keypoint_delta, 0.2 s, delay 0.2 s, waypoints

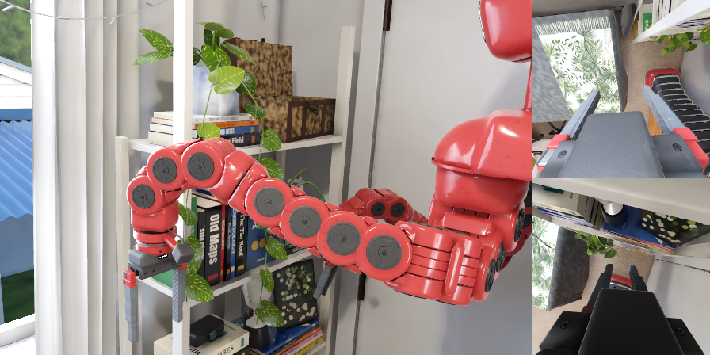R 175 576 1210, -30 95 1, 50 15 85, 32. L -169 423 740, 0 100 0, 66 0 76, 80. Camera 1657, 1 21 98, 100 -4 0

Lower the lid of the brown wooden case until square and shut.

R495399457455472489439481495 L500500500500500500500500500
